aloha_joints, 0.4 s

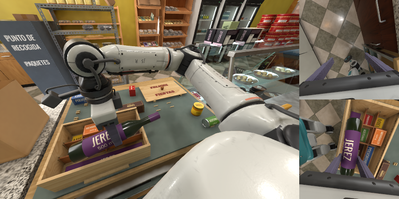R joints 99 30 -80 113 -77 101 10, 369 -95 161, 0 -2 -100, 96 -26 0, 59. L joints 117 118 -100 132 -90 108 -104, 217 466 93, 0 0 -100, 87 -50 0, 128. Torso joints 373. Base. Head -40 38. Camera 136 -56 474, 60 -51 -62, -64 -77 0
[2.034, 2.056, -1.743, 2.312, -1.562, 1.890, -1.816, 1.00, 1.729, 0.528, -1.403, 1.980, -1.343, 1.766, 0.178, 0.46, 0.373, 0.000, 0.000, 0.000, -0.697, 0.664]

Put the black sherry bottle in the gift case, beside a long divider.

[2.033, 2.060, -1.745, 2.315, -1.565, 1.888, -1.816, 1.00, 1.725, 0.463, -1.545, 1.959, -1.390, 1.713, 0.206, 0.38, 0.374, 0.000, 0.000, 0.000, -0.697, 0.664]
